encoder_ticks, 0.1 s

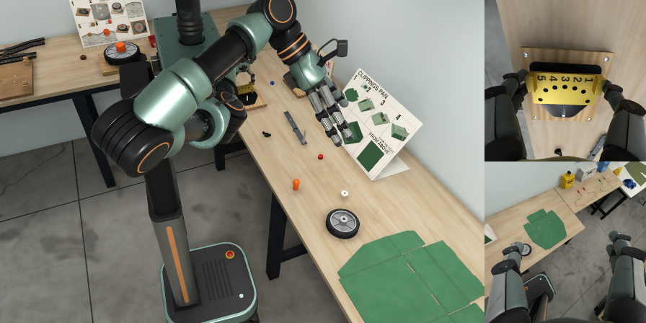R joints 55 138 137 -63 88 -40, 277 -413 1570, 52 -44 -73, -47 -86 19, 126, tips 0 -75 146, 12 74 147, -12 74 147. L joints 7 51 49 54 -71 154, 359 667 925, 0 1 -100, 99 12 0, 110, tips 0 64 146, 12 -63 147, -12 -63 147. Torso joints 926. Base. Camera -57 -917 2032, 18 68 -71, 97 -26 0
2676,3624,3608,1331,3047,1593,126,0,-75,146,12,74,147,-12,74,147,2123,2627,2608,2664,1243,3805,110,0,64,146,12,-63,147,-12,-63,147,926,0,0,2048

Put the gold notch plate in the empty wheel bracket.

2677,3620,3608,1329,3050,1594,126,0,-75,146,12,74,147,-12,74,147,2148,2618,2573,2657,1242,3778,94,0,35,148,12,-41,149,-12,-41,149,926,0,0,2048
